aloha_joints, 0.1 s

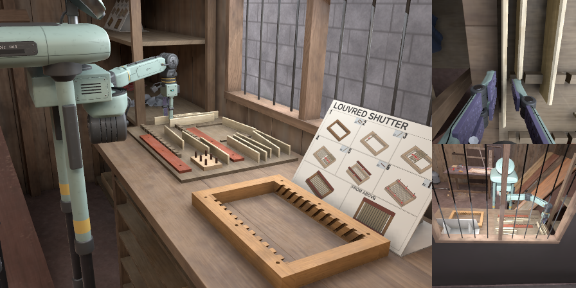R joints -83 99 85 62 -95 -99 20, 622 506 54, 0 0 -100, 0 -100 0, 23. Torso joints 617. Base. Camera -39 -1247 541, 43 84 -32, 89 -46 1
[-1.457, 1.724, 1.484, 1.087, -1.666, -1.720, 0.351, 0.19, 0.617, 0.000, 0.000, 0.000]

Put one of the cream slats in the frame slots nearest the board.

[-1.460, 1.718, 1.485, 1.093, -1.661, -1.716, 0.349, 0.19, 0.617, 0.000, 0.000, 0.000]
